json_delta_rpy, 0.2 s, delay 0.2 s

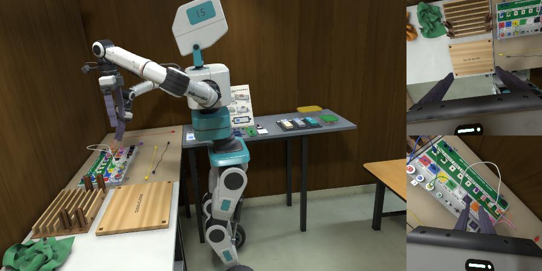R 574 -125 941, 38 11 -92, 55 -82 13, 27. L 409 379 1189, 0 0 -100, 0 -100 0, 128. Base. Camera 100 1493 1481, -1 -94 -34, -99 5 -10

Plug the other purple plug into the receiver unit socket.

{"right": {"position": {"x": -15.0, "y": -23.5, "z": 4.6}, "rotation": {"roll": -10.1, "pitch": 12.0, "yaw": 5.3}, "grip": 0.23}}
